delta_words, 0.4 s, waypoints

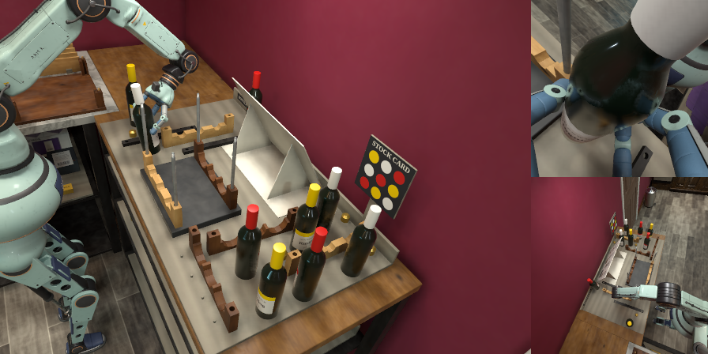R -324 707 1038, -46 63 -63, -78 6 62, 37, tips 0 -59 146, 6 8 143, -6 8 143. Base. Camera 868, 7 65 76, 99 -11 0

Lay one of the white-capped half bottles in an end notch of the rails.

R right 80 up 37 near 38 tipnear 5 ccw 19 tipright 17 close 15t500542491i482475479m518475480
